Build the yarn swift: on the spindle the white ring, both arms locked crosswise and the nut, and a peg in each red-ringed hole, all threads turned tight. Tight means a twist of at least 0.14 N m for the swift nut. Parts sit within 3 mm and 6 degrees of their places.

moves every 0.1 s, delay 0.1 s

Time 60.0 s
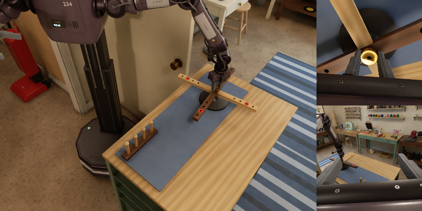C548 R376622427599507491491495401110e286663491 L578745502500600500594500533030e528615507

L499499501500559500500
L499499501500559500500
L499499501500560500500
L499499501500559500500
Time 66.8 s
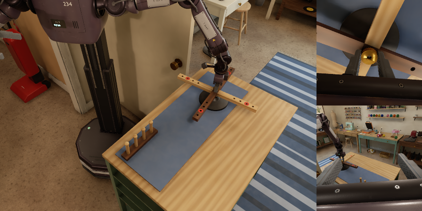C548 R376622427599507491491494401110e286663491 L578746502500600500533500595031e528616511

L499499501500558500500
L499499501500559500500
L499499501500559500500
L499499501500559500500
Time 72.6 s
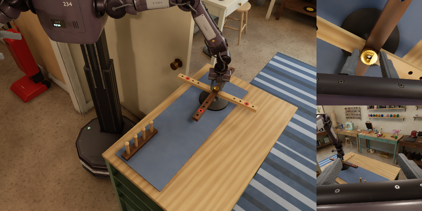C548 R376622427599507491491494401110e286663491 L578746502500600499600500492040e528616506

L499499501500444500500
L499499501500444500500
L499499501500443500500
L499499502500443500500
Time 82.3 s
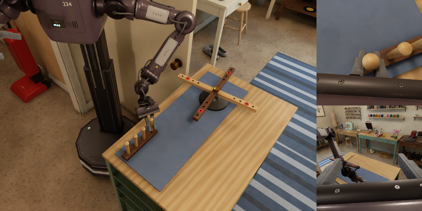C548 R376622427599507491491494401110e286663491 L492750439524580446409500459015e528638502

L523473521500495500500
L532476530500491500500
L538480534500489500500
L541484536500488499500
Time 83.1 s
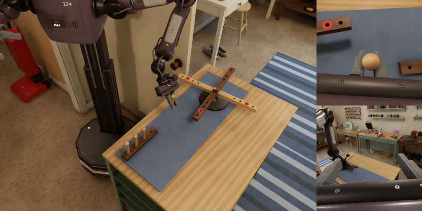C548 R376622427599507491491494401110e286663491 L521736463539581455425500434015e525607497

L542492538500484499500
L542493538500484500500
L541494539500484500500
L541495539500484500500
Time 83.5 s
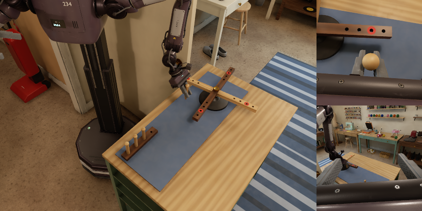C548 R376622427599507491491494401110e286663491 L542732481550580468446500416015e522599495

L541495539500484500500
L542495539500483499500
L541496539501484499500
L541498539500484500500
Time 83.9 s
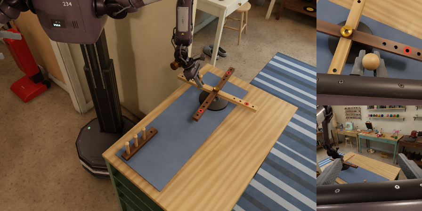C548 R376622427599507491491494401110e286663491 L559731496556580479465500406015e522598496

L540498538500485500500
L540499538500486500500
L540500538500486500500
L539502538500487500500
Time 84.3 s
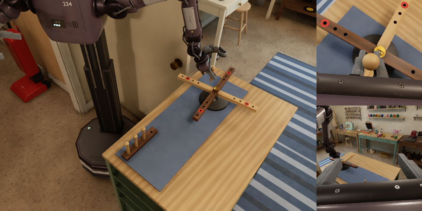C548 R376622427599507491491494401110e286663491 L577731512559581492487500401015e523601497

L537503537500489500500
L533505533501491499500
L528506527501493499500
L520507521500496500500
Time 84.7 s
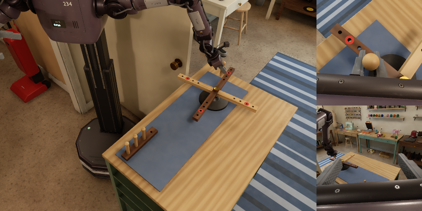C548 R376622427599507491491494401110e286663491 L594733527559580502503500400015e526609499

L513506514
L507504509
hold
hold
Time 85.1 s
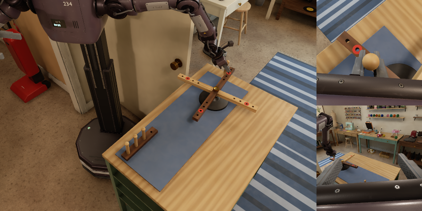C548 R376622427599507491491494401110e286663491 L599736532559581503505500400015e528616501

L499499501
hold
L502500503
L506500508
L510501512
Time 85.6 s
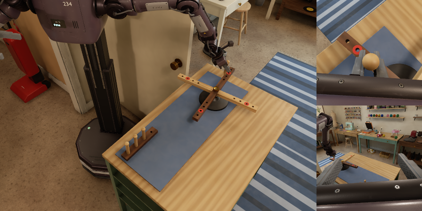C548 R376622427599507491491495401110e286663491 L600736532559581503505500400015e528618502

L513501514
L514501513
L511502512
L507503509
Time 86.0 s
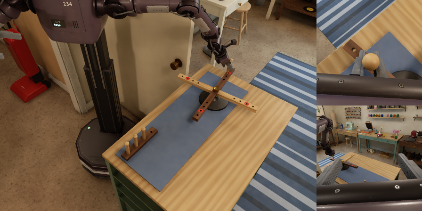C548 R376622427599507491491494401110e286663491 L605737537559581503505500400015e528622503

L504502505500499499500
L501503502
L499503501
L499504502499500500500
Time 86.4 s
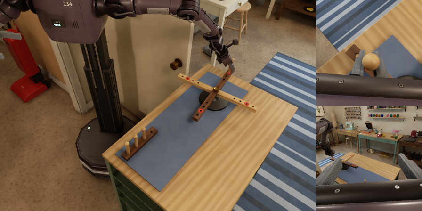C548 R376622427599507491491494401110e286663491 L608738539559580504506500400015e529626504

L499505502498500501500
L500507502497500502500
L500510502497501502500
L499509502497500502500
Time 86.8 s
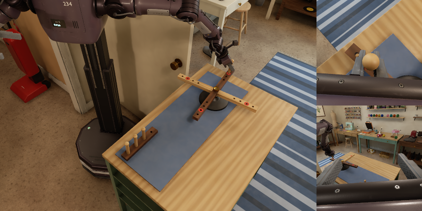C548 R376622427599507491491494401110e286663491 L608742540558582501506497400015e529630506

hold
hold
hold
L499505500
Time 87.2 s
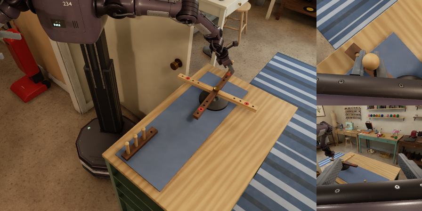C548 R376622427599507491491494401110e286663491 L608743540557582500506495400015e529632506

L499509500
L498511500
L498511500499500501500
L498511500
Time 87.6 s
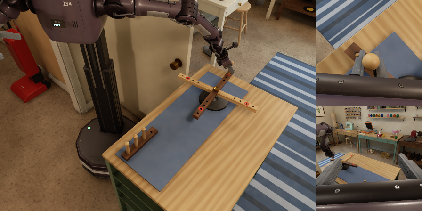C548 R376622427599507491491495401110e286663491 L608745540557582500506495400015e529633507

L499509501
L498508501
hold
hold
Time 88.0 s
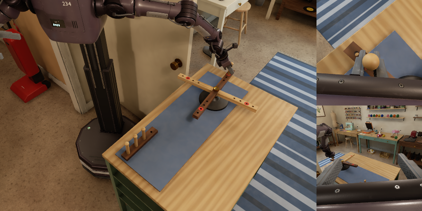C548 R376622427599507491491494401110e286663491 L608746540557582499506495400015e528635508

L498502500500500500500
L498497500501500500518
L498494500503500499500
L498490499504500497500
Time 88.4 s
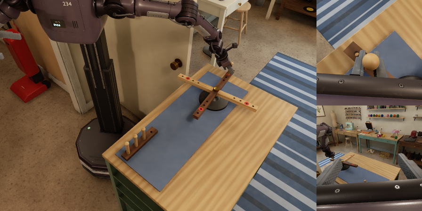C548 R376622427599507491491494401110e286663491 L608746540557582500506496400015e529634507

L498491500503500498500
hold
hold
hold
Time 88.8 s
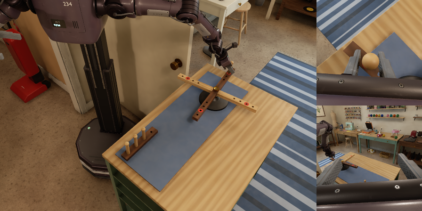C548 R376622427599507491491495401110e286663491 L608743539559581503506500400033e529630505

hold
hold
hold
hold
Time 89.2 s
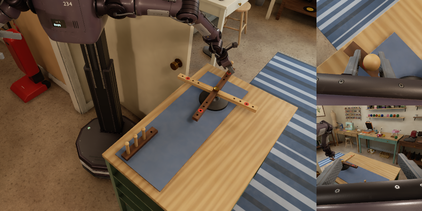C548 R376622427599507491491494401110e286663491 L608743540559581503506500400033e529630505

L493496500
L486493499
L481489497
L476488494
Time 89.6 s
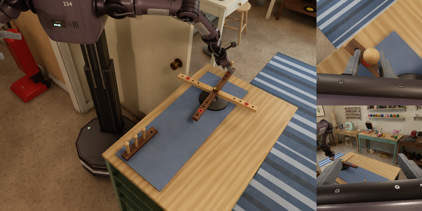C548 R376622427599507491491494401110e286663491 L604741539559581503506500400033e529625504

L469490485500503499500
L462493476500506500500
L459495471500509500500
L458497468500511500500
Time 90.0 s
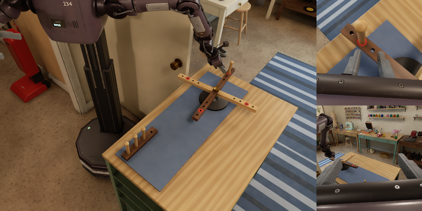C548 R376622427599507491491494401110e286663491 L592738533559581501501500400033e528616501

L457499467499512500500
L458500468499512500500
L457501468500513500500
L458501467500514500500
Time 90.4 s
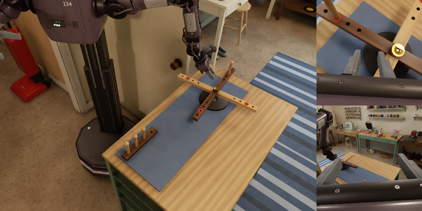C548 R376622427599507491491495401110e286663491 L573737518559580490484500401033e526609499

L457501466499514500500
L458502466499514500500
L458503467500515500500
L457503466500516500500
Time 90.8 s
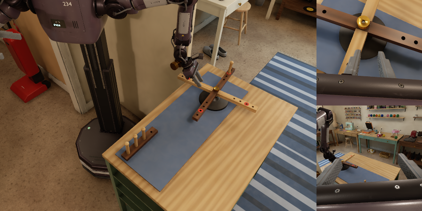C548 R376622427599507491491495401110e286663491 L552738501555580477461500408033e525608498

L457503466499516500500
L457503466499516500500
L457504466500516499500
L457505466500516499500
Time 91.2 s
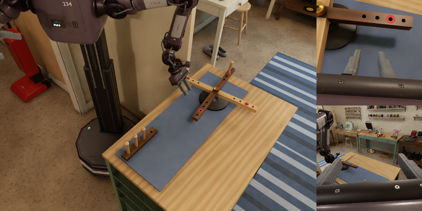C548 R376622427599507491491494401110e286663491 L536739488549580465443500418033e526611498

L457505466499515500500
L458505466499515500500
L458506465499515500500
L458506465500515500500
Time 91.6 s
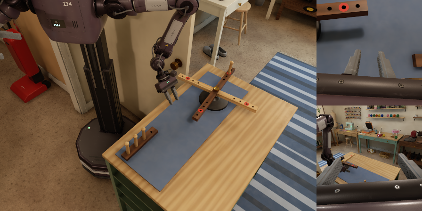C548 R376622427599507491491494401110e286663491 L517742472540580455425500434033e528618500

L458507466500514500500
L458508466499513500500
L460508465499513500500
L461509465500512500500
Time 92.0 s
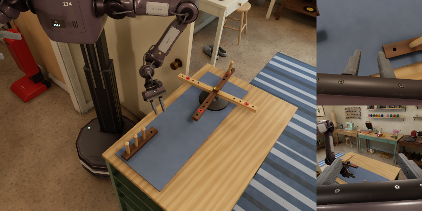C548 R376622427599507491491495401110e286663491 L497746455529579446412500453033e528632502

L463511465500511501500
L467513465500510501500
L477514468500507500500
L487515473500504500500
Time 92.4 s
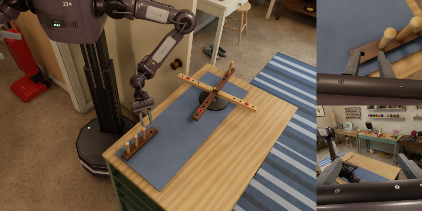C548 R376622427599507491491494401110e286663491 L483750441521579443406500467033e527643502

L497514477
L503511481
L505507487
L503504492
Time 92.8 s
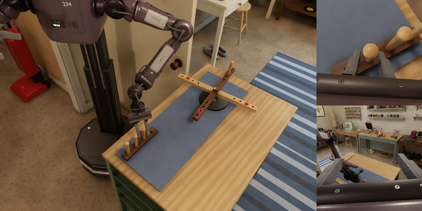C548 R376622427599507491491495401110e286663491 L481757430519579442405500470033e524652501

L501502496
hold
hold
L500499502
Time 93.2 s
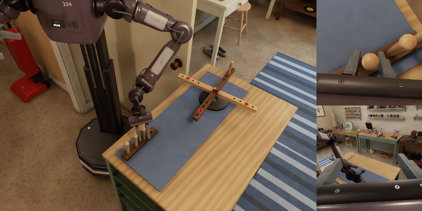C548 R376622427599507491491494401110e286663491 L481758427518579442405500470033e523653500

hold
hold
L500499502500500500467
hold
hold
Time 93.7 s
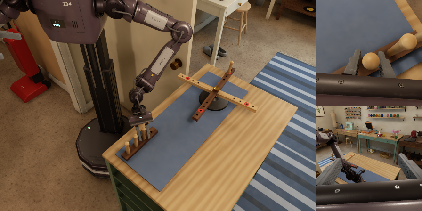C548 R376622427599507491491495401110e286663491 L482758427518579442405500470033e523653500

L500500501
hold
hold
hold
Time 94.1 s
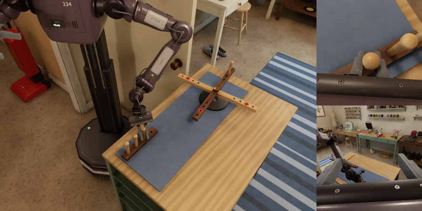C548 R376622427599507491491494401110e286663491 L482758427518579442405500470015e523653500

hold
L500498501
L500492501
L500485501
L502477502
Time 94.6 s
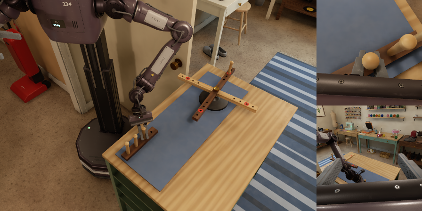C548 R376622427599507491491495401110e286663491 L482757427518579442405500470015e524652500

L507472504
L519472508499497500500
L532474512499494500500
L542478515500493500500
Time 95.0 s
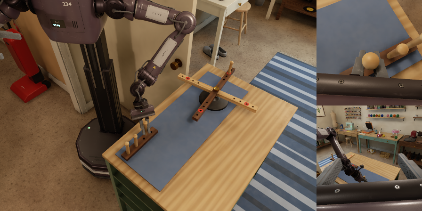C548 R376622427599507491491494401110e286663491 L488745429520579442406500467015e528634500

L546482516500491500500
L548485517500490500500
L549487518500489500500
L550489519500488500500
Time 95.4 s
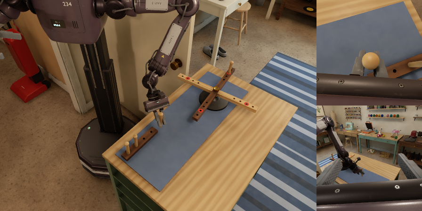C548 R376622427599507491491494401110e286663491 L508737436528579446411500454015e527615500

L550490519500488499500
L549491518500488499500
L549493518500488500500e497485506
L550493519500487500500e497488505
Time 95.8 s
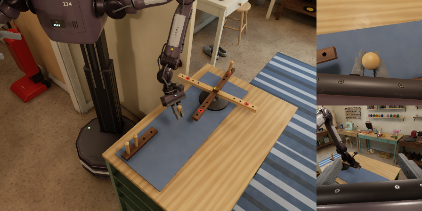C548 R376622427599507491491494401110e286663491 L528734443536579451419500441015e526607500

L550493519500487500500
L550495520501487499500
L549496520501487499500
L549496519500487500500
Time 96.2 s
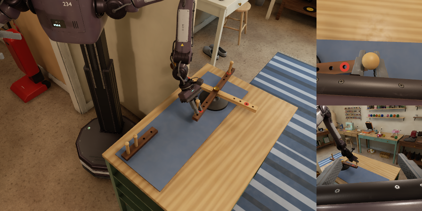C548 R376622427599507491491494401110e286663491 L550732450545579459433500426015e524602502

L549496519500487500500
L549497520500488500500
L549498520500489500500
L549499520500489499500
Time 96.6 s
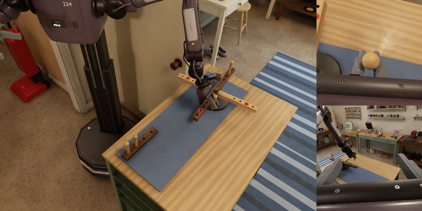C548 R376622427599507491491494401110e286663491 L572731458552580468448500415015e524602502

L548501520500489499500
L546503518500491500500
L543504517500492500500
L536505515500494499500
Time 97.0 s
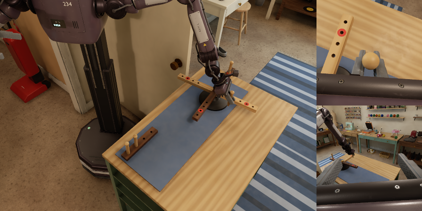C548 R376622427599507491491494401110e286663491 L594732466556580477462500407015e526609502

L528506513500496499500
L519506510500498500500
L511505506500499500500
L505502503
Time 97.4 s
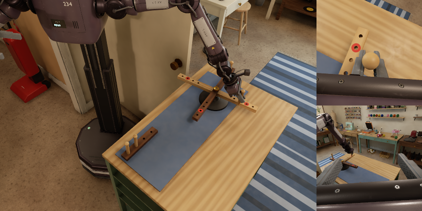C548 R376622427599507491491494401110e286663491 L608735471557580481468500405015e528617502

hold
hold
hold
L505500503
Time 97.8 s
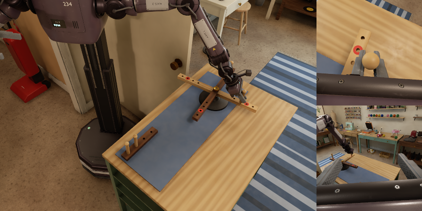C548 R376622427599507491491495401110e286663491 L609736472558579481469500405015e528619502

L512501505
L516501507
L517501508
L515501508
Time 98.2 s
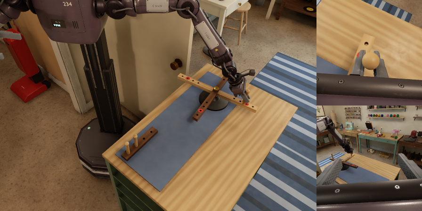C548 R376622427599507491491495401110e286663491 L615737473558579481469500405015e528622502

L512502506
L507503504
L502503503
L500503502
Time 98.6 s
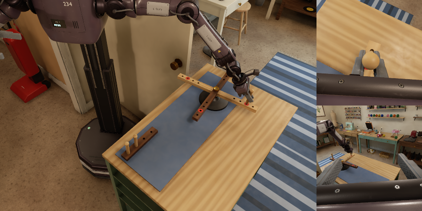C548 R376622427599507491491494401110e286663491 L620739475558580481469500405015e528628502

L500503501
L499504501500500501500
L499506500501500502500
L501508500502500503500
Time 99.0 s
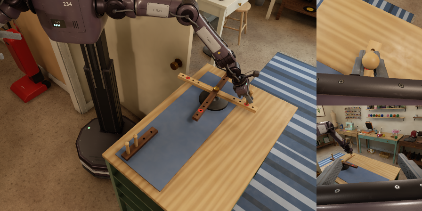C548 R376622427599507491491495401110e286663491 L620741475557580481469500405015e528630502

L500509500502500503500
L500506500
hold
L499501501500500500500
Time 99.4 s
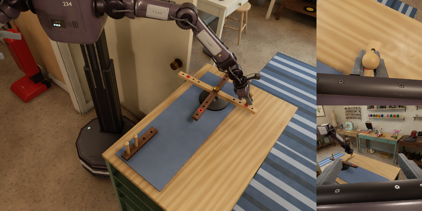C548 R376622427599507491491494401110e286663491 L620744475554583484469502405015e528635502

hold
hold
L499504501
L499508501
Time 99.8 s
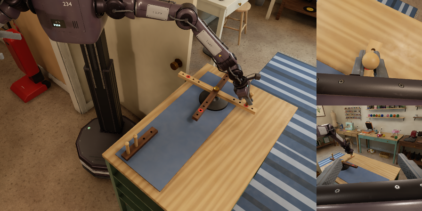C548 R376622427599507491491494401110e286663491 L620744475554583484469502405015e528635502

L499510501500500500500
L499510501
L499508500
L499507500
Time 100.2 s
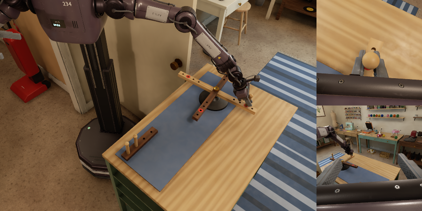C548 R376622427599507491491494401110e286663491 L620747475554583484469502405015e527639502

hold
hold
L499507501500500501500
hold
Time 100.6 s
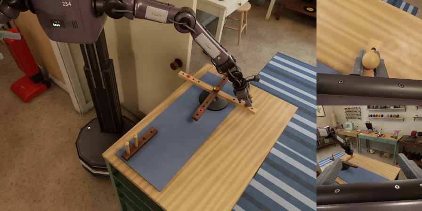C548 R376622427599507491491494401110e286663491 L620747475554583484469502405015e527640502

hold
L498502500499500499500
L498497500499500498518
L499493501498500497500
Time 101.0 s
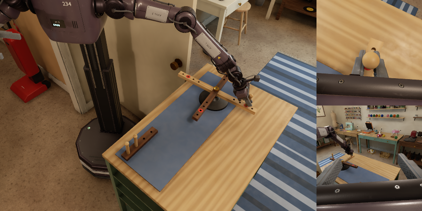C548 R376622427599507491491494401110e286663491 L620746475554582484469502405015e527639502

L498490502497500496500
L498491502497500497500
hold
hold
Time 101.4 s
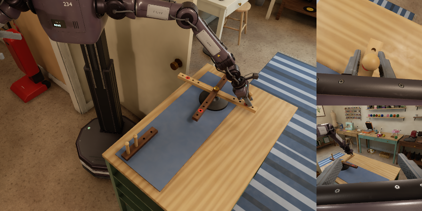C548 R376622427599507491491495401110e286663491 L620744475557580481469500405033e528634502

hold
hold
hold
hold
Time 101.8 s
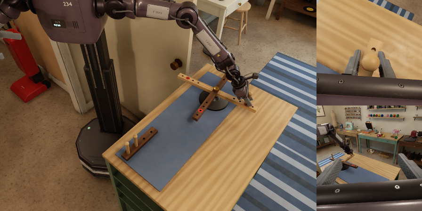C548 R376622427599507491491495401110e286663491 L620744475557580481469500405033e528634502

hold
L493495503
L486491505
L476486507
L466484508500502500500
